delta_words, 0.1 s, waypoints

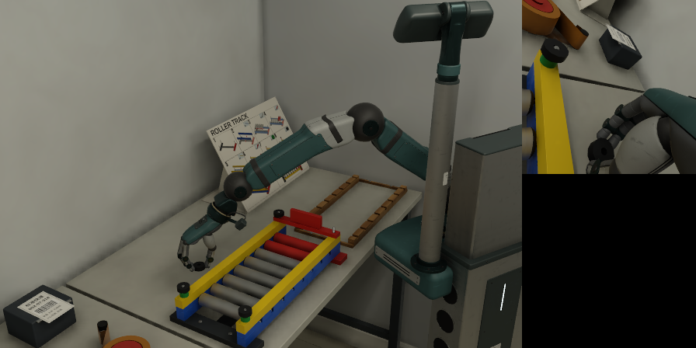R -184 876 1374, -1 100 0, -98 -1 -18, 24, tips 16 26 124, 24 65 125, 6 66 125. Base. Camera 955, -1 41 91, 100 2 0

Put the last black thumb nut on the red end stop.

R right 30 up 39 near 3 tipright 1 close 14t500510498i499496499m500495498 B500500501
